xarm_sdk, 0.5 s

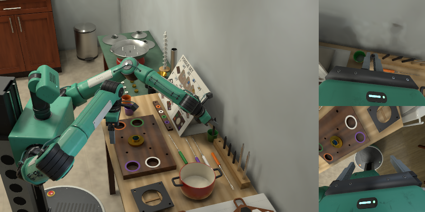R 402 -136 300, 0 0 -100, 0 -100 0, 110. L 857 134 155, 66 24 -71, 33 -94 0, 11. Base. Camera 623 -1348 1309, -2 81 -58, 100 4 2
right.set_servo_cartesian([401.9, -135.9, 299.9, -179.9, 0.1, 0.0])
right.set_gripper_position(850)
left.set_servo_cartesian([856.7, 133.9, 154.9, -179.9, -44.9, 19.4])
left.set_gripper_position(84)
base.move(0.0, 0.0, 0.0)

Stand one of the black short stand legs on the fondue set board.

right.set_servo_cartesian([402.0, -135.2, 299.8, -180.0, 0.1, 0.0])
left.set_servo_cartesian([736.6, 150.6, 159.4, -179.9, -44.8, 19.5])
left.set_gripper_position(0)
